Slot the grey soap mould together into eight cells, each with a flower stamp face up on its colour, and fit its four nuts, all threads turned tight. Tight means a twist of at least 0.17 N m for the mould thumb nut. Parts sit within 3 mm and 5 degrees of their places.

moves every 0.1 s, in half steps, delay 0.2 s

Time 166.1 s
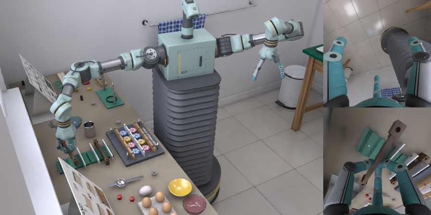C535 R392776565500600500582500557004t500485646i508505644m497505645e398710634 L626712636500600500422500438142t500582647i571459647m429459647e669678686

R660496535500420500500
R663498535499418499500
R663498535499418499500
R662498534497418500500
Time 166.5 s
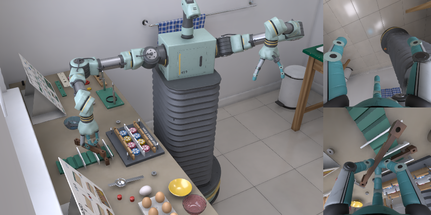C535 R418774570499600499549502587004t500485646i508505644m497505645e397707637 L626712636500600500422500438142t500582647i571459647m429459647e669678686

R660498535497418500500e528544443
R658498532499420499500e539546430
R648496531499426499500
R631496528499434499500
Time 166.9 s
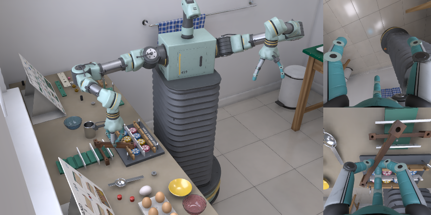C535 R447774575499600497500503600004t500485646i508505644m497505645e399713631 L626712636500600500421500438142t500582647i571459647m429459647e669678686

R608496524499444499500
R584500519500456500500
R553508513500472500500
R527516508501486499500
